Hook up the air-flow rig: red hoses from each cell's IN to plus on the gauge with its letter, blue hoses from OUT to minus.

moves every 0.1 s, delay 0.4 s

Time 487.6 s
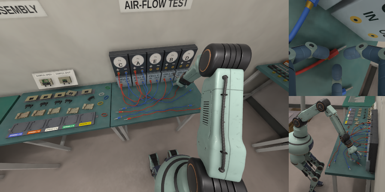C554 R582660411518579559594469513027t500478633i518510632m481511633e560543321 E490554

hold
R504502502500503500500t500501499
R508505503501507500500t500503498i497499499m504498498
R509508503501510500500t500501500i500500501m501500500
R508508502501511500500t500502499i497499499m503498498
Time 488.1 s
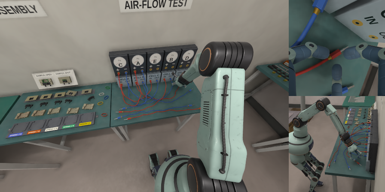C554 R580659410517579559595470513027t500478633i518510632m481511633e559542320 E490554

R507508502501510499500t500503499i496498498m504498498
R506510502500510499500t500501500i499499500m501499500
R504513501499507500500t500500501i501501501m499500501
R502513501499504500500
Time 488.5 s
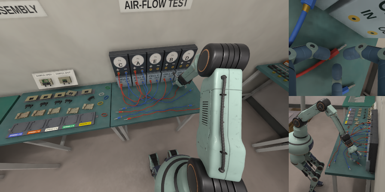C554 R583661411522579558595471504023t500480632i517510632m483510632e559544322 E490554

R501512500i502501501m498501501
R500509500
R500506500499500500500
hold
